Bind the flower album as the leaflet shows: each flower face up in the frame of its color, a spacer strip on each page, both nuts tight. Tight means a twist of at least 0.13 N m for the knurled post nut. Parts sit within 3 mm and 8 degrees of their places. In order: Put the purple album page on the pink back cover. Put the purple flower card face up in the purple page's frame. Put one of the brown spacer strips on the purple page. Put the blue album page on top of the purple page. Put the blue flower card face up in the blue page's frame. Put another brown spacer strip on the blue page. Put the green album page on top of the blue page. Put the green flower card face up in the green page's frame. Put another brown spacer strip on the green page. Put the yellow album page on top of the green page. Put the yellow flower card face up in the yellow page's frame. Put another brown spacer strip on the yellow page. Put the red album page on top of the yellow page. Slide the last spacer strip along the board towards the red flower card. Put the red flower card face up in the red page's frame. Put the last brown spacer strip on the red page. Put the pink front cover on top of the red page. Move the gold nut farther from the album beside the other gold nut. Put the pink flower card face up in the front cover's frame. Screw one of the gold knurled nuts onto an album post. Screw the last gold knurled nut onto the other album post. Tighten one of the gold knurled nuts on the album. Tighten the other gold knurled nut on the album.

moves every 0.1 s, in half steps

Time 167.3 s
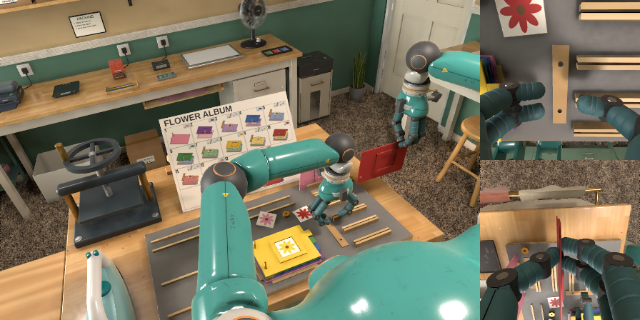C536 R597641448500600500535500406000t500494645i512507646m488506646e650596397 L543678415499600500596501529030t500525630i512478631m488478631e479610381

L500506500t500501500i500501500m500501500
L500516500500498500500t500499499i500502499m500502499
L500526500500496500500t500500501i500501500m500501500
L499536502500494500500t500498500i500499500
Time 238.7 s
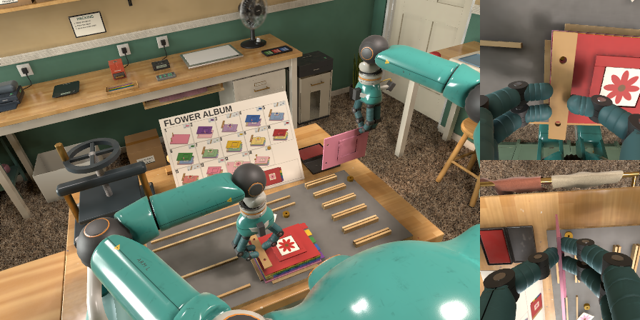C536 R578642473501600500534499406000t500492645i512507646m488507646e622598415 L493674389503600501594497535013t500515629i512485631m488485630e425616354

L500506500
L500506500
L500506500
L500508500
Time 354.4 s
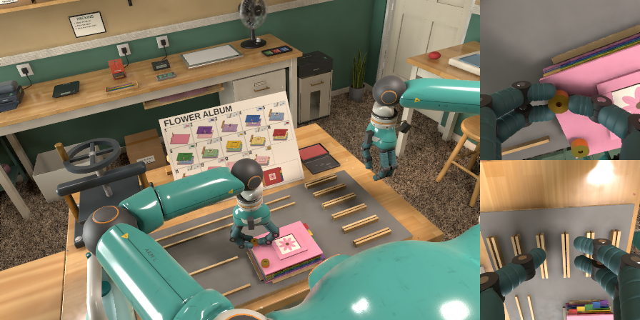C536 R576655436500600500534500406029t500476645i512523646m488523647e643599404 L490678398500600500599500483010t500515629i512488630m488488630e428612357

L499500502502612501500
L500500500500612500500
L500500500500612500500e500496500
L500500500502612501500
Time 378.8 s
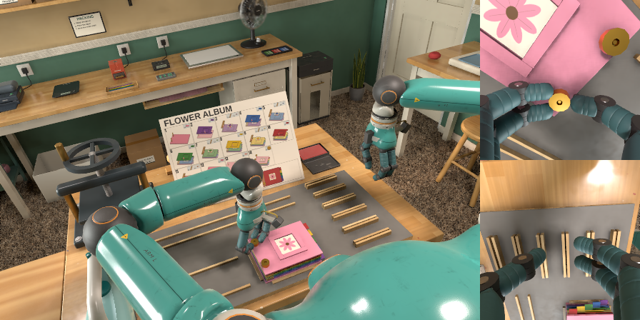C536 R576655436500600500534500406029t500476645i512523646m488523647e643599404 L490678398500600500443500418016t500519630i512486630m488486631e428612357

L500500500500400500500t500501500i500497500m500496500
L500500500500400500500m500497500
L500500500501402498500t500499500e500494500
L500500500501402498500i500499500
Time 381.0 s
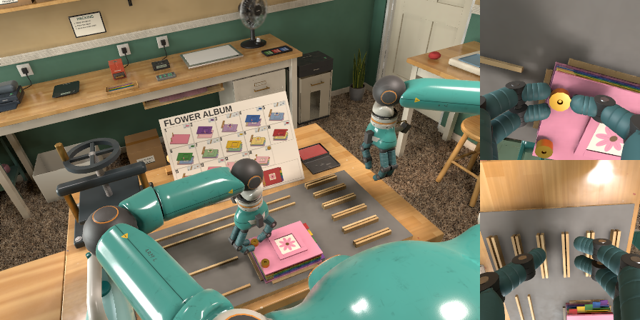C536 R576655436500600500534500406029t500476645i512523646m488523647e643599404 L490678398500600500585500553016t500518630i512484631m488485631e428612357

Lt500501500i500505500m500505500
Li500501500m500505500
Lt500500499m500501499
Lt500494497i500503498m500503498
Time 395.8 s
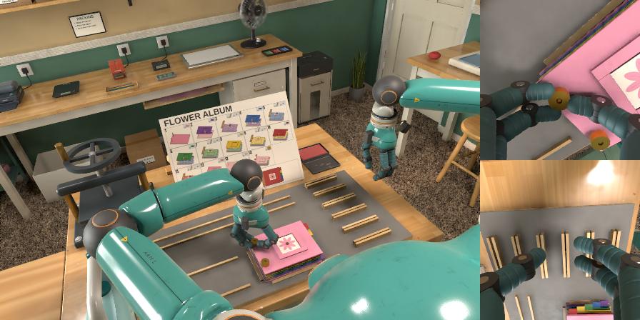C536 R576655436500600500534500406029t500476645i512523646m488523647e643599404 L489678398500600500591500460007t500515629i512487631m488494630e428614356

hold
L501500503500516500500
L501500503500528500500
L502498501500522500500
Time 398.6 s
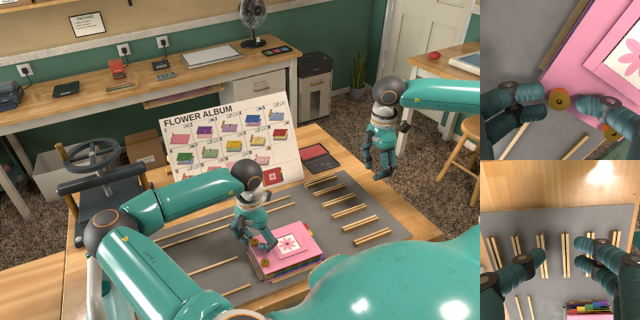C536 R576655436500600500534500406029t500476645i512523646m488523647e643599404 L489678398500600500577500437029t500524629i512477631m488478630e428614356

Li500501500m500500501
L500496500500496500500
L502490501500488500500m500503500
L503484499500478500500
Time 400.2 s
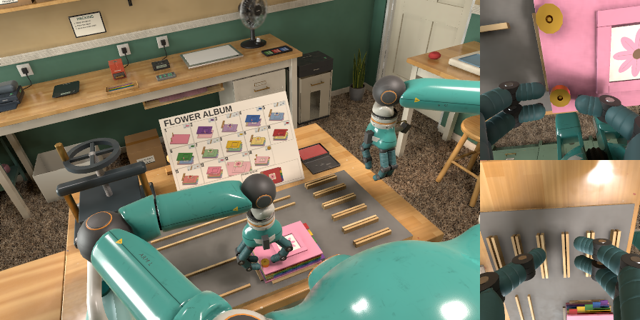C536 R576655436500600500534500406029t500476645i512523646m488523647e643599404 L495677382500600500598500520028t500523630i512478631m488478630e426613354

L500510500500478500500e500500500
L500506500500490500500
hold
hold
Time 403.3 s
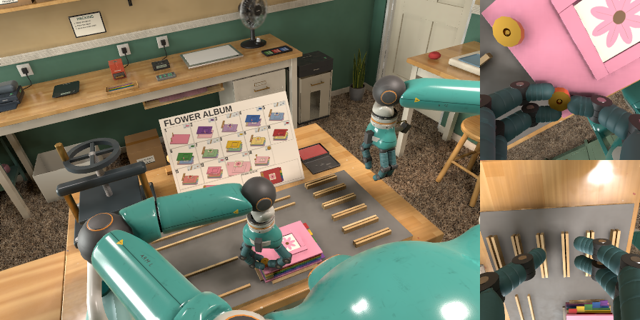C536 R576655436500600500534500406029t500476645i512523646m488523647e643599404 L495678382500600500595500470007t500515628i512487630m488495629e426614354

L500500504500512500500
L501500506500514500500
L502498504500514500500
L502500504500520500500
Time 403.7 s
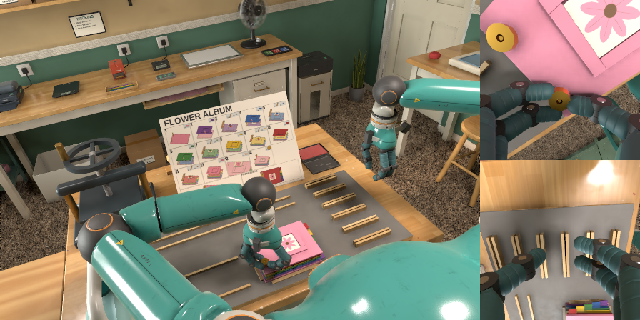C536 R576655436500600500534500406029t500476645i512523646m488523647e643599404 L495678382500600500592500460007t500515629i512487631m488495629e426614354

L502500504500532500500i500515493m500505497
L502500504500538500500e502492501
L502498504500538500500
L502498504500540500500
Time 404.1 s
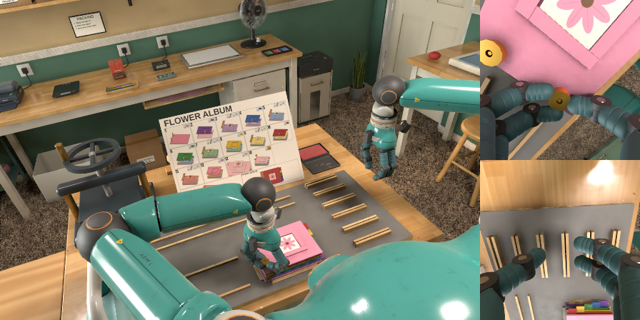C536 R575654436500600500534500406029t500476645i512523646m488523647e643599404 L495678382500600500579500439006t500515629i512486631m488496629e426613354

L502500504500540500500
L502500504500530500500i500516492m500503498
L505500503500520500500
L505500503500516500500
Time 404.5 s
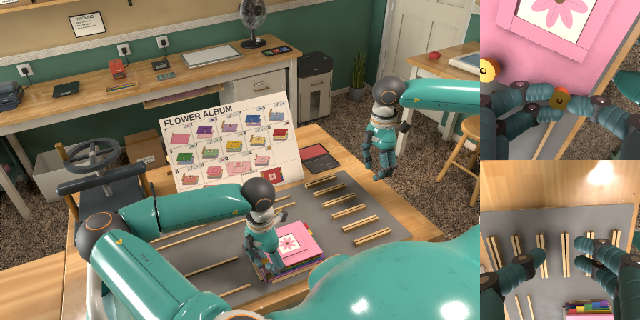C536 R575655436500600500534500406029t500476645i512523646m488523647e643599404 L495678382500600500563500423007t500515629i512487631m488496630e426613354

L505500503498514499500
L504500505498512499500
L502498504500514500500
L504498505500522500500
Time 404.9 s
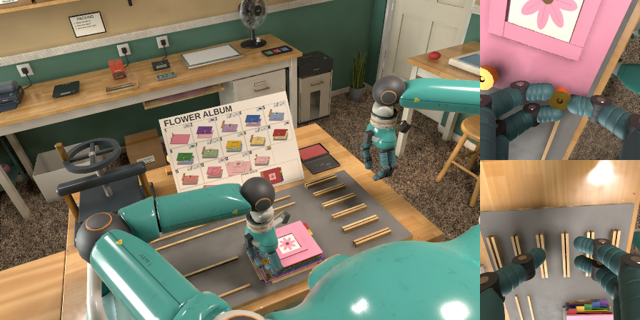C536 R575655436500600500534500406029t500476645i512523646m488523647e643599404 L495678382500600500555500417007t500515629i512487631m488496630e426613354

L505500503500532500500
L505500503500538500500
L503500502500538500500
L503498502500538500500t500488493i500516491m500502498
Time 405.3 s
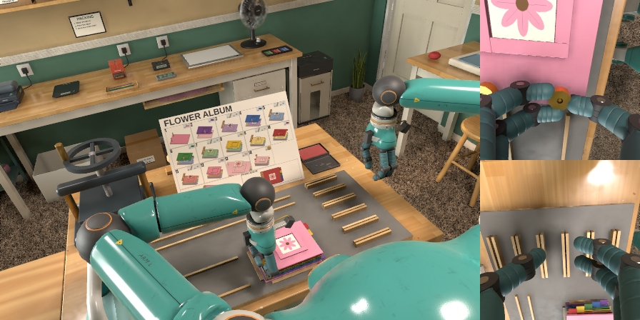C536 R575655436500600500534500406029t500476645i512523646m488523647e643599404 L495678382500600500532500405007t500515629i512487631m488496630e426613354

L505498503500540500500
L503500502500540500500
L503500502500540500500
L504500500499540502500
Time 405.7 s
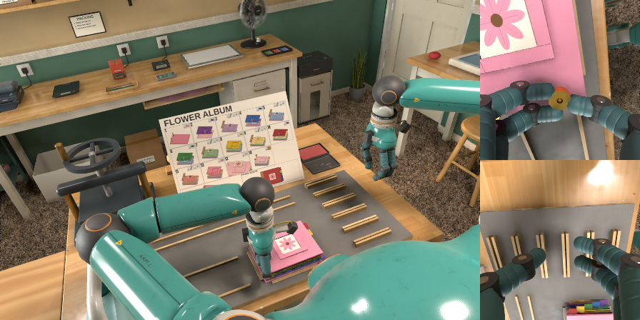C536 R575655436500600500534500406029t500476645i512523646m488523647e643599404 L495678382500600500504500400007t500515629i512487631m488496630e426614354

L504498500499540502500
L504498500500540500500
L504500500500538500500e502492504
L504500500500538500500
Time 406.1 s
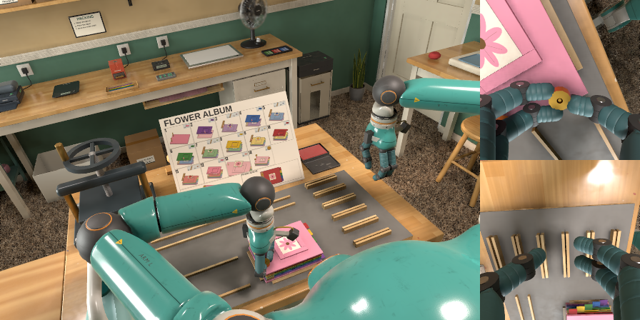C536 R575655436500600500534500406029t500476645i512523646m488523647e643599404 L495678382500600500475500403007t500515629i512487631m488496630e426613354

L504498500500540500500
L506498499500540500500
L504500498499538502500
L504500498499528502500
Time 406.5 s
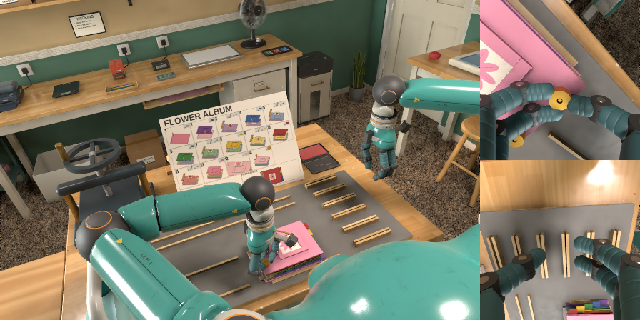C536 R575655436500600500534500406029t500476645i512523646m488523647e643599404 L495678382500600500449500414007t500515629i512487631m488496630e426613354

Li500516490m500502499
L504500498
hold
L500500500
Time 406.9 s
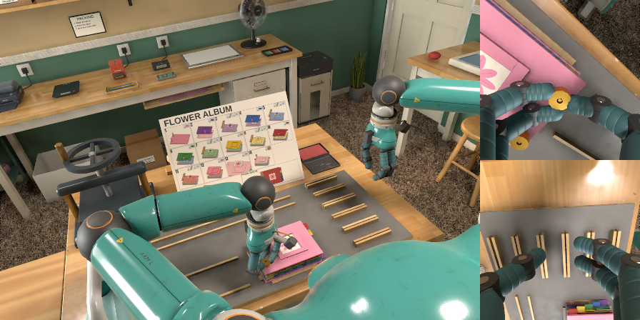C536 R575655436500600500534500406029t500476645i512523646m488523647e643599404 L495678382500600500445500417007t500515629i512487630m488496630e426613355

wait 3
Lt500489494i500515491m500501500
Lt500494497i500508496
Lt500501500i500501500m500500499
Lt500502500i500499500m500498500
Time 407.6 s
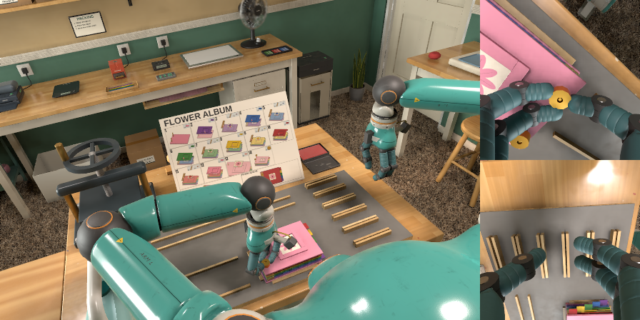C536 R576655436500600500534500406029t500476645i512523646m488523647e643599404 L495678382500600500445500417010t500517630i512486631m488495630e426613354

Lt500503500i500498500m500497500
Lt500503500i500497500m500496500
Lt500508501i500492500m500485500
Lt500506500i500492499m500482499
Lt500502499i500496499m500484499
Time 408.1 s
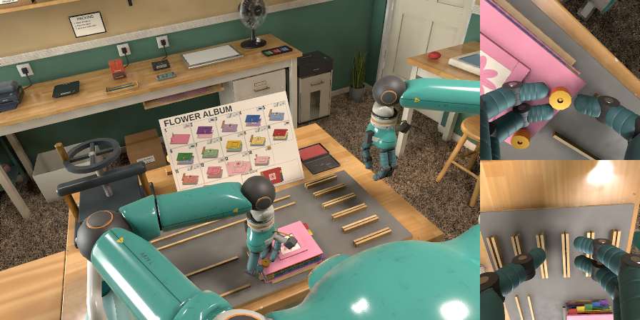C536 R576655436500600500534500406029t500476645i512523646m488523647e643599404 L495678382500600500445500417025t500523630i512479631m488483630e426613355

L500500500t500499499m500494500
Lm500500501
L501498498
L501496498
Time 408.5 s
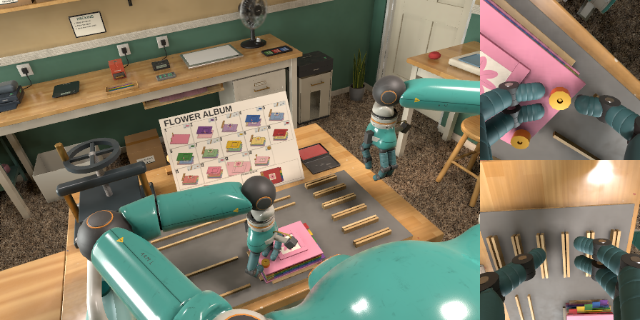C536 R576655436500600500534500406029t500476645i512523646m488523647e643599404 L495678382500600500445500417028t500523629i512478630m488478630e426613355

L501496498500474500500
L500498500500434500500
L500498500501408498500
L502500501501400498500
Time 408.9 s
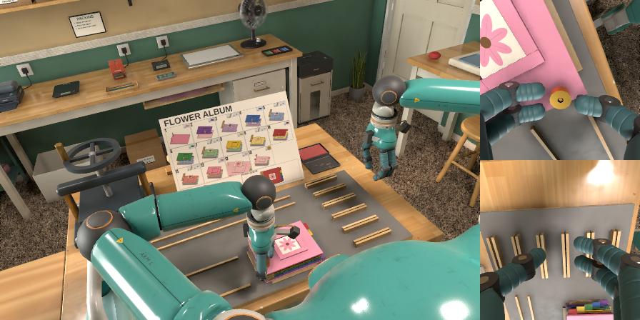C536 R576655436500600500534500406029t500476645i512523646m488523647e643599404 L495677382500600500482500402027t500523629i512478630m488478630e426613355

L500500500498398499500
L500500500498398499500e502496501
L500500500500398500500
L500500500500400500500
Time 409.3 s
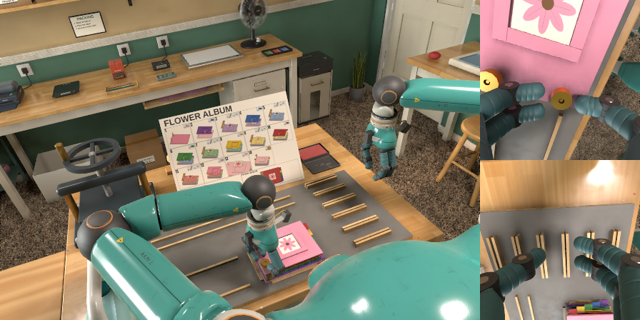C536 R576655436500600500534500406029t500476645i512523646m488523647e643599404 L495677382500600500562500422027t500523629i512478630m488478630e426612355

L500498500500422500500
L500494500500454500500
L500488500500470500500
L499482502500468500500
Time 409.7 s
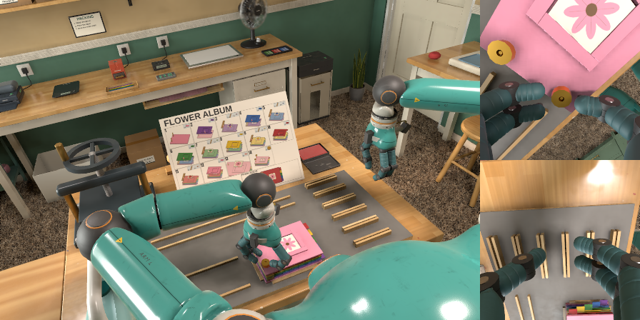C536 R576655436500600500534500406029t500476645i512523646m488523647e643599404 L495676382500600500586500449027t500523629i512478630m488478630e426612355

L495484511500464500500
L489488529500462500500
L483494546500462500500
L480498558500460500500
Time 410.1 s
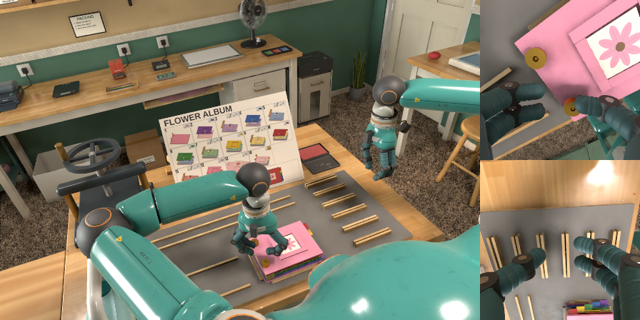C536 R576655436500600500534500406029t500476645i512523646m488523647e643599404 L493673389500600500597500475027t500523629i512478630m488478630e426611355

L482502557500460500500e507496507
L482504548500462500500
L489506533500462500500
L496512514500462500500
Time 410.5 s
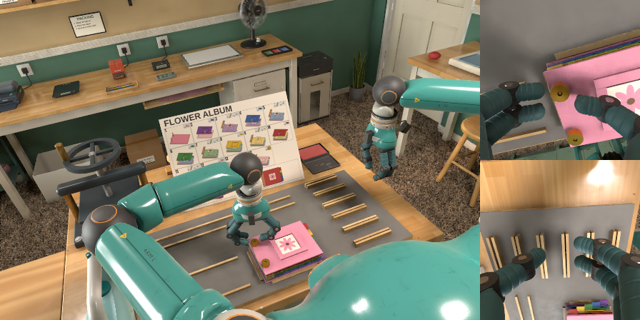C536 R576655436500600500534500406029t500476645i512523646m488523647e643599404 L490674398500600499600500501027t500523629i512478630m488478630e428611356

L498516503500462500500
L498516499500462500500
L500514500502466501500
L500510500503476499500
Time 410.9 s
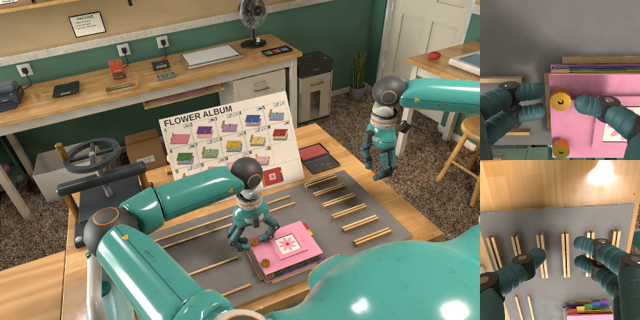C536 R576655436500600500534500406029t500476645i512523646m488523647e643599404 L489678399500600500595500530027t500523629i512478630m488478630e428613357

L500506500501486498500
hold
hold
Lt500496500i500505500m500505500
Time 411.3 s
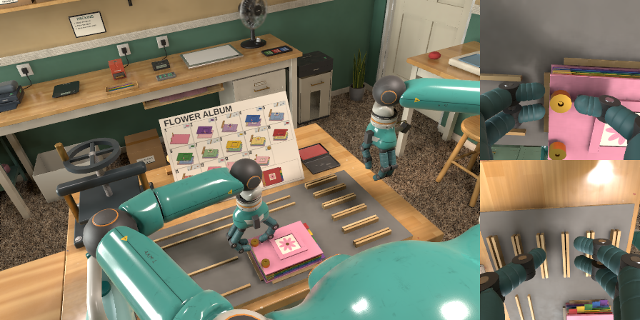C536 R576655436500600500534500406029t500476645i512523646m488523647e643599404 L489678399500600500594500534027t500523629i512478630m488478630e428613356

hold
Lt500496500i500505500m500505500
Lt500497500i500505500m500505500
Lt500502500i500505500m500505500
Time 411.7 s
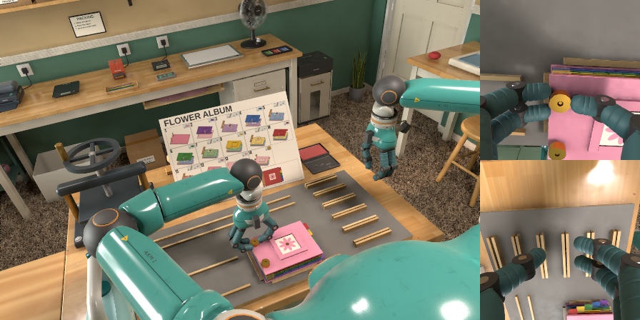C536 R576655436500600500534500406029t500476645i512523646m488523647e643599404 L489678399501600500594500534017t500518629i512484630m488485630e428613356

Li500505500m500505500
Li500505500m500505500
Li500505500m500500501
Li500505500m500499500
Lt500497500i500500499m500501500
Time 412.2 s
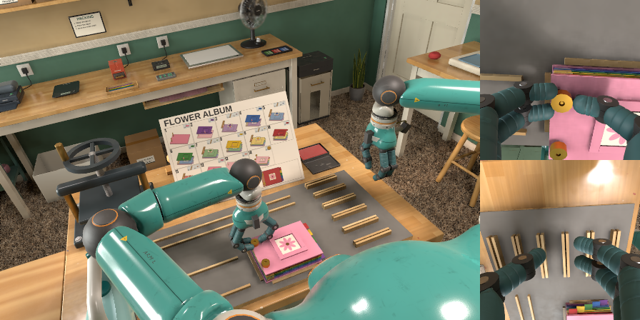C536 R576655436500600500534500406029t500476645i512523646m488523647e643599404 L489678398500600500594500534015t500521629i512490631m488487631e428613356

Lt500492497i500504497m500505497
Lt500488495i500507495m500509495
L502500501500504500500t500489495i500509495m500509495
L500498500500518500500t500493496i500507496m500507496
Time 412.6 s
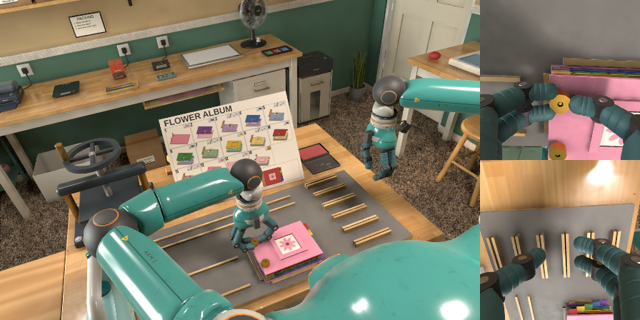C536 R576655436500600500534500406029t500476645i512523646m488523647e643599404 L490678399501600500595500531011t500517629i512490630m488489630e428614356

L500498500500532500500t500492496i500509496m500509496
L500498500499538502500t500490495i500510495m500510495
L500500500500538500500t500489494
L500500500500538500500t500488494i500511494m500511495
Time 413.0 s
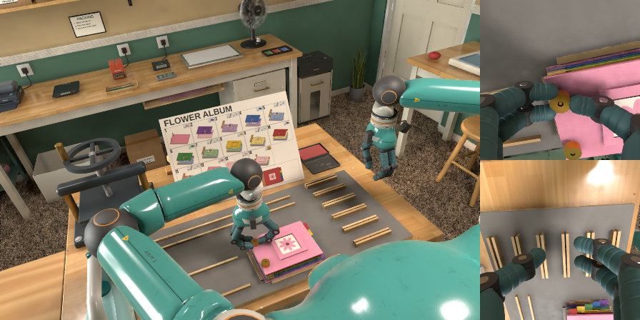C536 R576655436500600500534500406029t500476645i512523646m488523647e643599404 L489678399500600499600500508010t500517629i512490630m488489630e428614357

L500498500502536501500
L500498500502528501500m500510494
L500500500500518500500
L500500500500514500500
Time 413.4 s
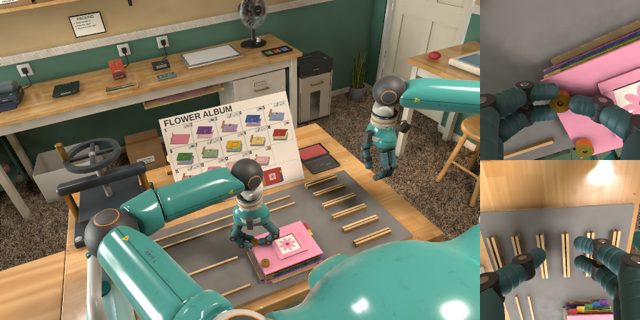C536 R576655436500600500534500406029t500476645i512523646m488523647e643599404 L490678399500600500599500486009t500517629i512491631m488490630e428614357

L500498500500512500500t500492496i500507496m500507496
L500498500500512500500
L500498500500514500500
L500498500500524500500t500492495i500508495
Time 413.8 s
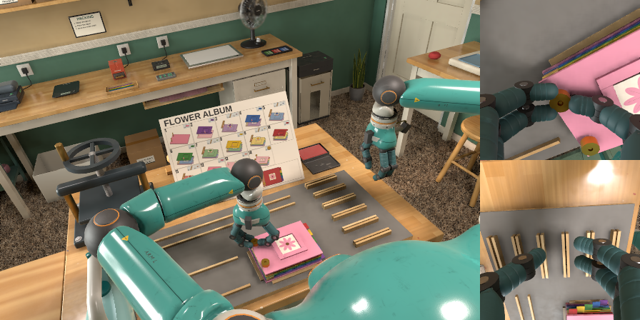C536 R576655436500600500534500406029t500476645i512523646m488523647e643599404 L489678399500600500598500478009t500516629i512490631m488490630e428614357

L500500500500534500500t500490495i500510495m500507496
L500500500500538500500t500489494i500511494m500508496
L500498500500538500500t500489493m500508495
L500498500500538500500i500512493e500492500
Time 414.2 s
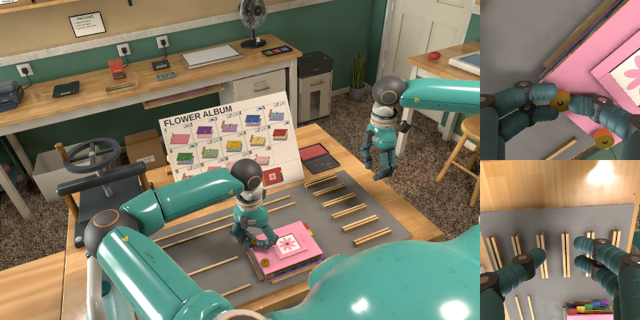C536 R576655436500600500534500406029t500476645i512523646m488523647e643599404 L489678399500600500587500450008t500516629i512490631m488492630e428614357

L500498500500536500500
L500498500500528500500
L500498500500520500500
L500498500500514500500
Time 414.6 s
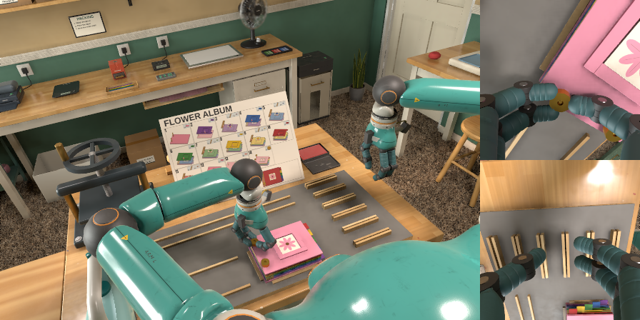C536 R576655436500600500534500406029t500476645i512523646m488523647e643599404 L489678399500600500576500435008t500516629i512490631m488492630e428613357

L500498500500512500500
L500498500500514500500
L500500500500514500500
L500500500500514500500
